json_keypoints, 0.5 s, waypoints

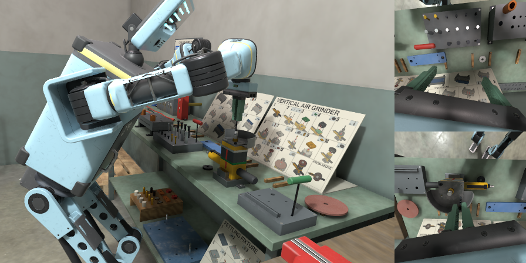R 494 -46 221, 0 -2 -100, -70 71 -1, 9. L 347 386 255, 2 1 -100, -21 98 0, 106. Base. Camera 379 -1048 407, -2 97 -24, 100 3 7
{"right": {"points": [493.8, -43.5, 341.4, 504.1, -55.8, 221.6, 483.9, -35.2, 221.2]}, "left": {"points": [345.2, 385.4, 375.2, 333.9, 447.7, 255.4, 360.3, 324.7, 255.0]}, "base": [0.0, 0.0, 0.000]}

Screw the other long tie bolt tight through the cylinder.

{"right": {"points": [493.9, -43.7, 328.8, 501.1, -52.7, 208.9, 487.1, -38.5, 208.7]}, "left": {"points": [345.0, 385.5, 375.3, 333.7, 447.8, 255.5, 360.1, 324.8, 255.1]}}
